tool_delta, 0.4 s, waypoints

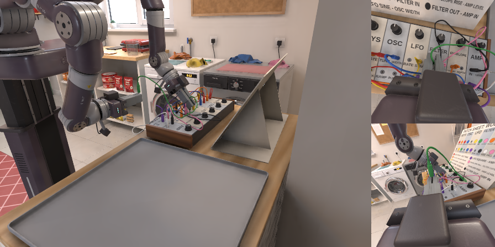R -174 264 795, 69 -1 72, 72 1 -69, 2. L 11 340 924, 56 76 -33, -51 0 -86, 9. Base. Camera 1286, -1 42 91, 100 3 0

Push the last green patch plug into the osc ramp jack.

R500500499500500500498 L496500505499500500491 B500500500
